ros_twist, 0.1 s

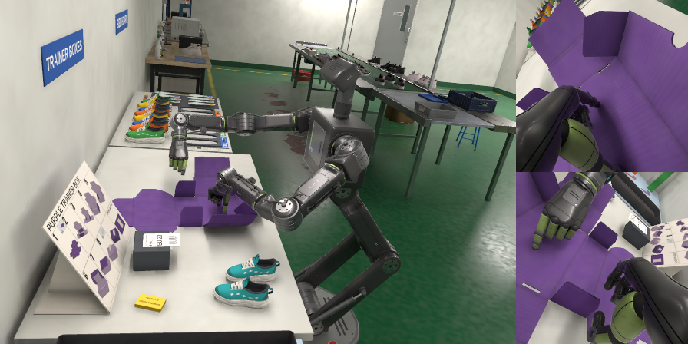R 612 -123 105, -1 4 -100, -5 100 4, 20, tips 16 22 106, 17 71 106, 6 44 73, -10 40 65, -21 39 58. L 451 6 13, 0 -2 -100, -12 99 -2, 70, tips 15 13 122, 16 -101 125, 6 -43 74, -10 -41 66, -21 -39 60. Base. Camera 637 1528 839, -19 -90 -39, -98 15 12

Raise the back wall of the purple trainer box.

right_twist: {linear: {x: 0.044, y: 0.012, z: -0.083}, angular: {x: -0.13, y: -0.01, z: 0.04}}
right_gripper: {position: 0.020}
right_thumb: {thumb_x: 0.003, thumb_y: 0.046, thumb_z: 0.001}
right_index: {index_x: 0.008, index_y: -0.056, index_z: 0.006}
right_middle: {middle_x: 0.000, middle_y: 0.000, middle_z: 0.000}
right_ring: {ring_x: 0.000, ring_y: 0.000, ring_z: 0.000}
right_little: {little_x: 0.000, little_y: 0.000, little_z: 0.000}
left_twist: {linear: {x: -0.003, y: -0.004, z: 0.002}, angular: {x: 0.00, y: 0.00, z: 0.00}}
left_gripper: {position: 0.056}
left_thumb: {thumb_x: 0.000, thumb_y: 0.000, thumb_z: 0.000}
left_index: {index_x: 0.000, index_y: 0.000, index_z: 0.000}
left_middle: {middle_x: 0.000, middle_y: 0.000, middle_z: 0.000}
left_ring: {ring_x: 0.000, ring_y: 0.000, ring_z: 0.000}
left_little: {little_x: 0.000, little_y: 0.000, little_z: 0.000}
cmd_vel: {linear: {x: 0.000, y: 0.000}, angular: {z: 0.00}}
